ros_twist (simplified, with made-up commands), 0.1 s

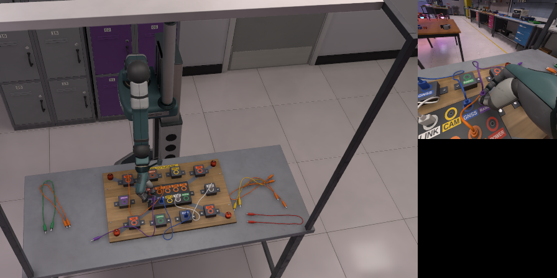R 80 578 70, -45 35 -82, 71 70 -10, 1, tips 16 35 124, 16 57 125, 7 45 63. Base. Camera 264 1654 1846, -23 -60 -77, -97 24 10

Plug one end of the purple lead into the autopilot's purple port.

twist: {linear: {x: 0.000, y: 0.000, z: -0.010}, angular: {x: 0.00, y: 0.00, z: 0.00}}
gripper: {position: 0.000}
thumb: {thumb_x: 0.000, thumb_y: 0.000, thumb_z: 0.000}
index: {index_x: 0.000, index_y: 0.000, index_z: 0.000}
middle: {middle_x: 0.000, middle_y: 0.000, middle_z: 0.000}
cmd_vel: {linear: {x: 0.000, y: 0.000}, angular: {z: 0.00}}
